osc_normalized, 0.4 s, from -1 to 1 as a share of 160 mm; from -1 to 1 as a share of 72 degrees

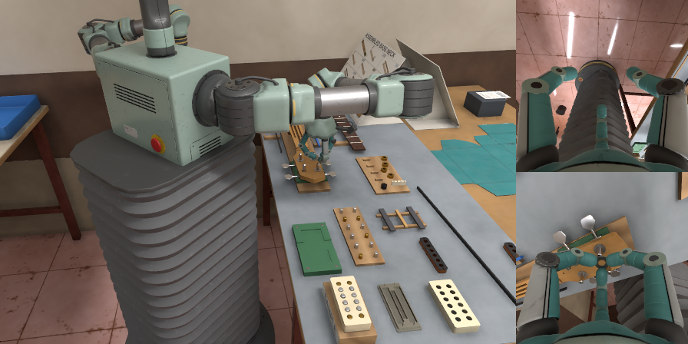R 388 -213 82, 1 0 -100, -98 18 -1, 16, tips 0 -17 132, 14 7 132, -14 8 132. L 380 372 188, 0 -1 -100, 98 -18 0, 80, tips 0 48 147, 42 -24 146, -41 -24 146. Base. Camera -516 -736 709, 64 54 -55, 64 -77 -2

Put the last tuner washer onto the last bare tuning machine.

[-0.116, 0.161, -0.060, 0.004, -0.006, 0.072, 0.98, 0.000, 0.000, 0.000, 0.000, 0.000, 0.000, 0.000, 0.000, 0.000, 0.000, 0.005, -0.001, 0.000, 0.000, 0.000, -0.13, 0.000, 0.000, 0.000, 0.000, 0.000, 0.000, 0.000, 0.000, 0.000, 0.000, 0.000, 0.000]
